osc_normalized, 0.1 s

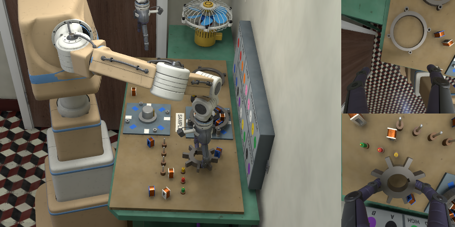R 399 -375 903, 0 0 -100, 5 100 0, 71, tips 0 -44 146, 0 43 146. L 337 269 988, 0 0 -100, 0 -100 0, 126, tips 0 75 146, 0 -74 147. Base. Camera -10 -1384 2049, 21 72 -66, 97 -26 3

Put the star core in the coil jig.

[-0.022, 0.063, 0.015, -0.003, -0.009, 0.222, 0.11, 0.000, 0.000, 0.000, 0.000, 0.000, 0.000, 0.000, 0.000, 0.000, 0.000, 0.000, 0.000, -1.00, 0.000, 0.000, 0.000, 0.000, 0.000, 0.000, 0.000, 0.000, 0.000]
